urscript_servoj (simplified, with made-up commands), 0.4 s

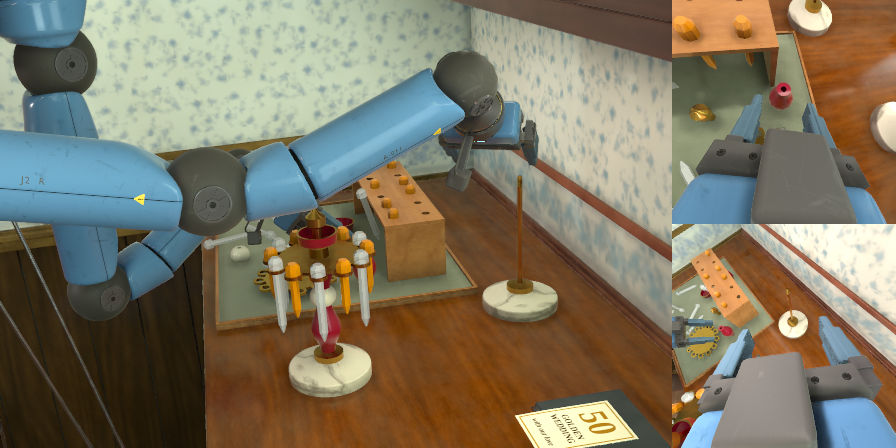R joints -27 67 44 41 -76 -50, 699 256 312, 14 78 -61, 98 -18 0, 94. L joints 52 -7 126 38 -85 -44, 427 443 93, 77 0 -64, 0 -100 0, 59. Torso joints 633. Base. Camera 704 -837 637, -20 91 -36, 98 18 -8
right: servoj([-0.4686, 1.1677, 0.7650, 0.7107, -1.3322, -0.8751])
right: rq_move(0)
left: servoj([0.9128, -0.1212, 2.2039, 0.6592, -1.4771, -0.7688])
left: rq_move(95)
set_torso([0.633])
set_base([0.000, 0.000, 0.0000])

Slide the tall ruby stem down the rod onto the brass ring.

left: servoj([0.9249, -0.1301, 2.1890, 0.6633, -1.4613, -0.7868])
set_base([0.000, 0.000, -0.0002])
